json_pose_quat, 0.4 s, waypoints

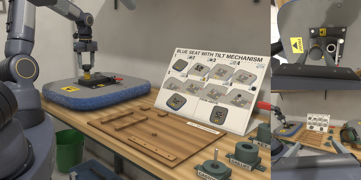R 283 -345 415, 62 67 -41, 75 -66 5, 110. L 316 527 169, -1 1 -100, 91 42 0, 55. Base. Camera 248 -724 391, 24 93 -28, 97 -25 0
{"right": {"position": [0.283, -0.345, 0.415], "rotation": [0.205, -0.760, -0.356, -0.503], "gripper": 0.110}, "left": {"position": [0.316, 0.527, 0.169], "rotation": [0.005, -0.539, -0.842, -0.001], "gripper": 0.055}, "base": [0.000, 0.000, 0.000]}

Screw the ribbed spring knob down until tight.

{"right": {"position": [0.282, -0.345, 0.416]}, "left": {"position": [0.317, 0.526, 0.169], "rotation": [0.001, -0.212, -0.977, 0.000], "gripper": 0.015}, "base": [0.000, 0.000, -0.001]}
